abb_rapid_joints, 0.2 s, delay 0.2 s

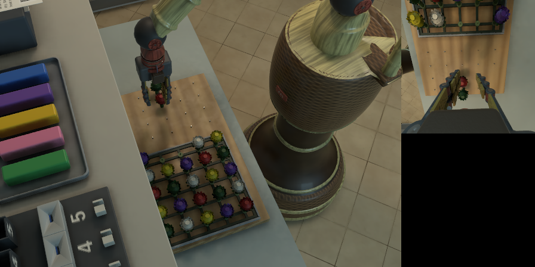R joints 10 20 31 84 1 44 -90, 623 -105 136, 0 1 -100, 98 -18 0, 42. Torso joints 260. Camera 941 637 1272, -28 -43 -86, -86 51 2
MoveAbsJ [10.3,20.4,31.5,84.1,0.5,43.6,-90.3], vmax, fine, tool0;
g_MoveTo 41.9;
Set_torso [259.8];

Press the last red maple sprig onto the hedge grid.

MoveAbsJ [13.9,19.5,33.6,86.8,0.1,40.0,-93.5], vmax, fine, tool0;
